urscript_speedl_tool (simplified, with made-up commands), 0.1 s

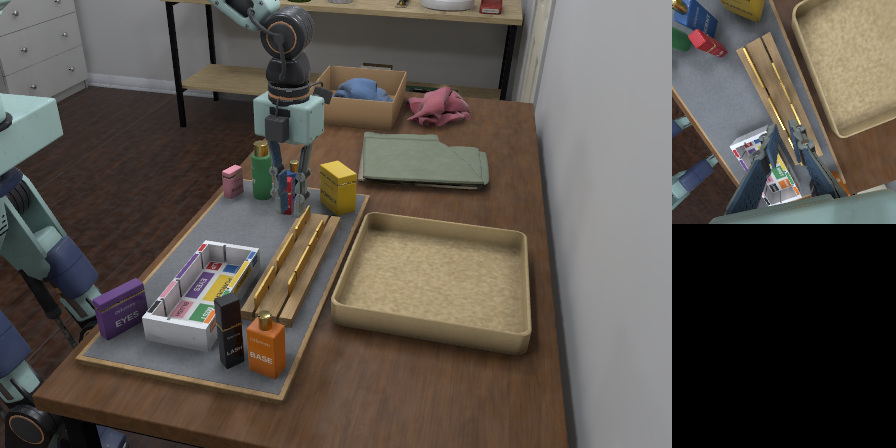R -69 491 902, -1 100 0, 92 1 -40, 20. Camera 1420, 1 51 86, 100 -2 0

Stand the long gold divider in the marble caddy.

speedl(in_tool([0.015, 0.055, 0.121, -0.06, -0.01, -0.33]), a=5)
rq_move(219)
